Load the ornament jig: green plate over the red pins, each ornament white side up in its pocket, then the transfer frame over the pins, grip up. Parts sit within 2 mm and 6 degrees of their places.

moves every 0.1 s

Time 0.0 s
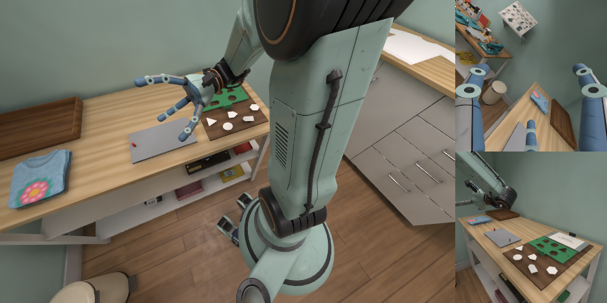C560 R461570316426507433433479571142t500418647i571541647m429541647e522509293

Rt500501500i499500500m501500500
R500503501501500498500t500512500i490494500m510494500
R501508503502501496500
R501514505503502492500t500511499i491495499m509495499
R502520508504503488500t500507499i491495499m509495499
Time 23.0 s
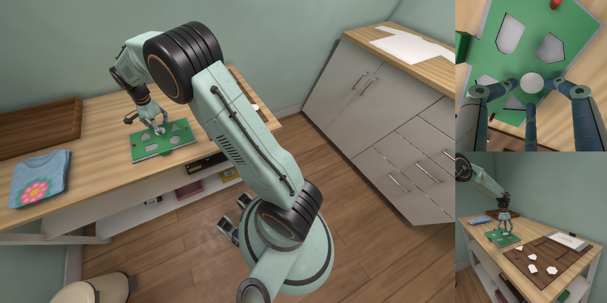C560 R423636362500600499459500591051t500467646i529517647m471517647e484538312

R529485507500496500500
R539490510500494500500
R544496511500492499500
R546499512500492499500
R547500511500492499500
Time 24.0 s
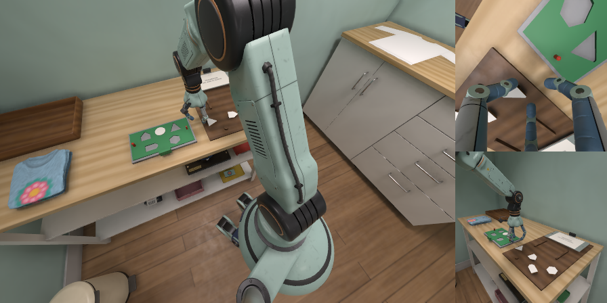C560 R472632373499600500436500577051t500466646i529517647m471517646e507522310

R538505509500493499500
R526508507
R514510504
R505506502500500500500
R502502500
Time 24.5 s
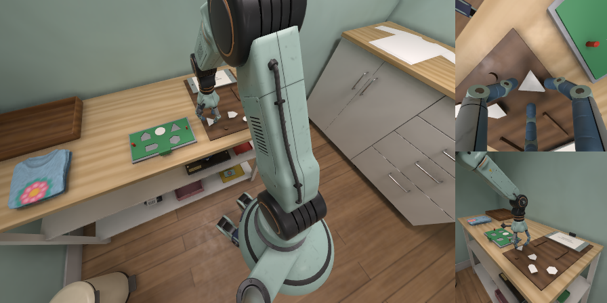C560 R482636376500600499432500573051t500466646i529517647m471517646e511521312

hold
hold
R499502500t500505500i496498500m504497500
R499504500
R500506500t500502500i499499500m501499500
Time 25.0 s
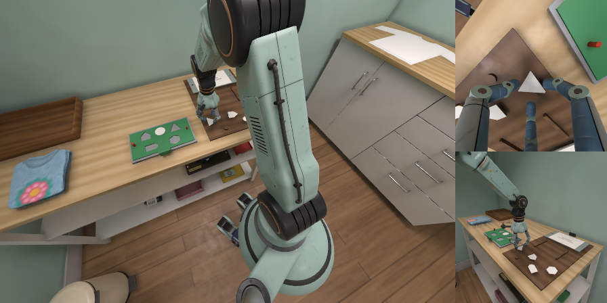C560 R482637376500600500432500574045t500470646i527515647m473515647e510522313

R500506500t500503499i495497498m505497498
R500505499t500499500i499500500m501500500
R500505499500501500500t500504499i495497499m505498499
R500507500t500506499i493496498m507496498
R500508500t500509497i490494496m510494496
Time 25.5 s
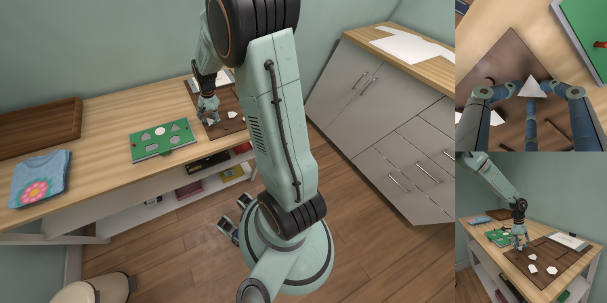C560 R482641376500600499433500574032t500475645i520512645m480512645e510523314

R499505500t500498501i503502501m497501501
hold
Ri508505503m492505503
hold
Rt500504500i497498500m503499500
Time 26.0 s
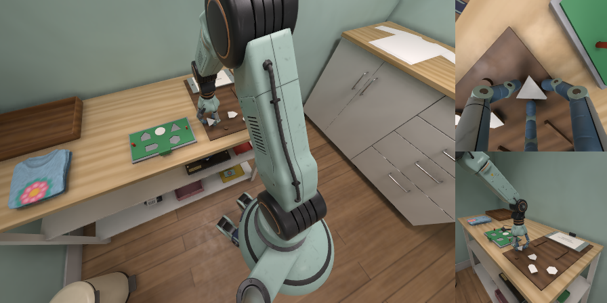C560 R482641375500600500433500574041t500472647i525515647m475514646e509523314

R501500500500499500500m504498500
R501499500t500505500
R500499500500499500500t500505500i496498500m503498500
Rt500504500i496498500m504498500
Rt500505500i496498500
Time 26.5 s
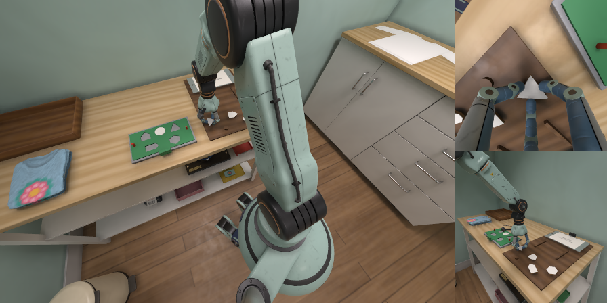C560 R482641375500600500432500573028t500479647i519511647m480511647e509523314

Rt500500501i496498500m501499500
Rt500502499i497498499m503498499
Rt500505497i494496497m507496497
hold
Rt500506498i493496497m507496497
hold
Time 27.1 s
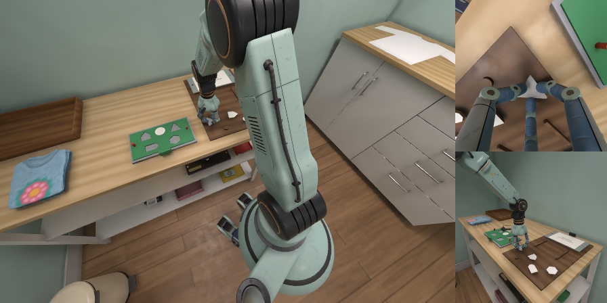C560 R482641376500600500432500573019t500484644i516509645m483509645e509523314

Rt500503499i493497497m506497497
Rt500504499i492496497m508496497
R500500499t500505498i491496496m509496496
R500492499i491495496m509495496
R497484499
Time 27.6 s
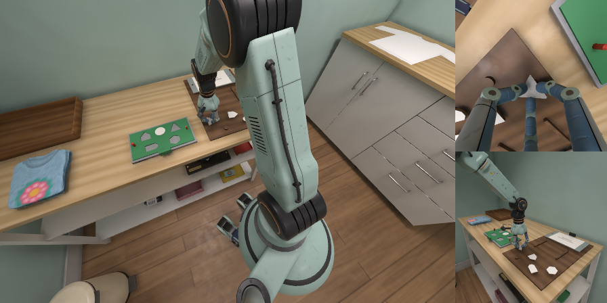C560 R482640375500600499432500573019t500484645i516509646m483509645e510522313

R488481498500502500500
R477483495500504500500
R465489493500508500500
R457495491500511500500
R453499490500512500500
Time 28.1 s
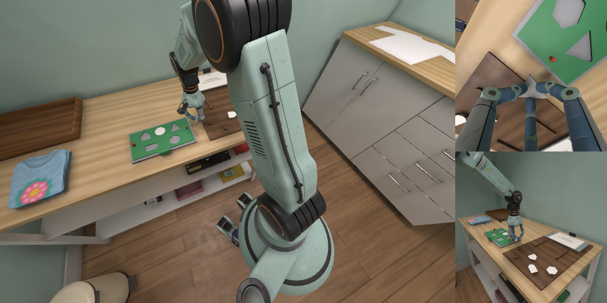C560 R465632372500600500442500582019t500484645i516508646m483509645e506522310

R451500490500512500500
R452500490500511500500
R454501490500510500500
R461506491500509501500
R472511494500507501500
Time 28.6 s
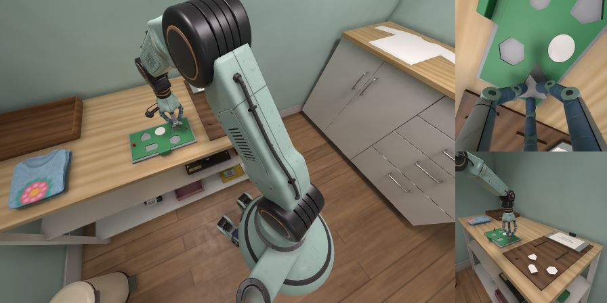C560 R441634367501600500459500591019t500484645i516508646m483509645e495529312

R485514497
R495514499
R499508500
R500503500
hold
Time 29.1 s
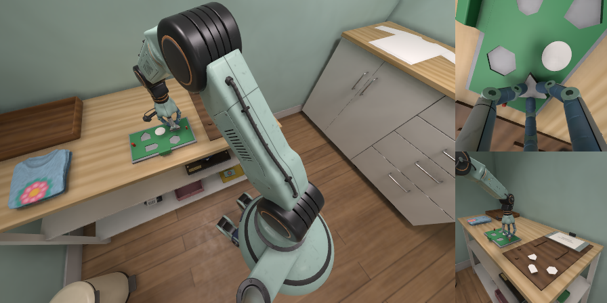C560 R438639366500600500461500592019t500484645i516508646m483509645e491532313

hold
R500503500
R500507501
R500507501
R500505500
R500503500
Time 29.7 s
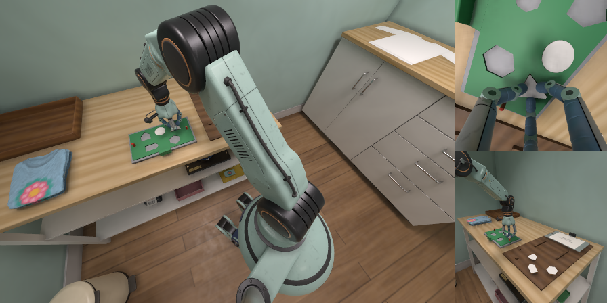C560 R438641367500600500461500592019t500484645i516508646m483509645e491533314

R500501500
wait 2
Rt500503498i493497496m507497496
R500500500t500494500i501501499m499501499
R500499500t500485502i511507501m490507501
Rt500482502i514509502m487509502
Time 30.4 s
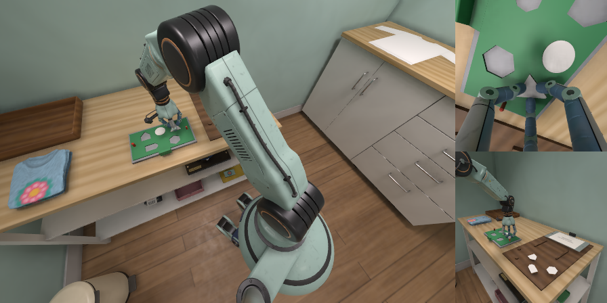C560 R438641367500600500461500592021t500482645i516508645m483509645e491533314

R500499500
R501497500
R503488501i503502500
R507480503
R520481507500502500500
